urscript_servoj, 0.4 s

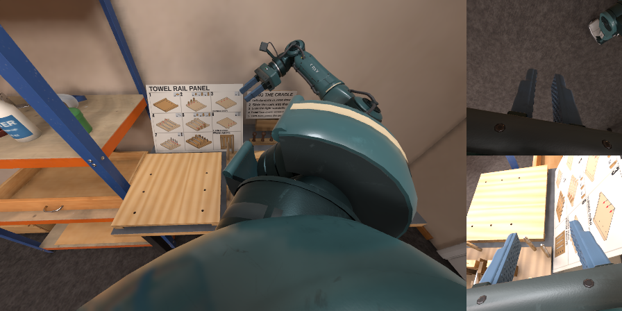R joints 122 114 -99 76 -55 92 -70, 300 -608 274, 61 53 -59, 65 -76 -1, 60. L joints 83 100 -84 128 -90 89 -18, 288 418 166, -1 1 -100, -71 -70 0, 20. Torso joints 361. Base. Head -62 45. Camera 68 -72 531, 33 -62 -71, -88 -47 0
servoj([2.1317, 1.9873, -1.7260, 1.3300, -0.9559, 1.6069, -1.2252]) # right
rq_move(116) # right
servoj([1.4518, 1.7499, -1.4693, 2.2281, -1.5631, 1.5583, -0.3103]) # left
rq_move(210) # left
set_torso([0.361])
set_base([0.000, 0.000, 0.0000])
set_head([-1.0830, 0.7864])

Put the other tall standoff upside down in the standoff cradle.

servoj([2.1007, 2.1027, -1.7944, 1.3909, -0.9623, 1.5677, -1.3245]) # right
rq_move(109) # right
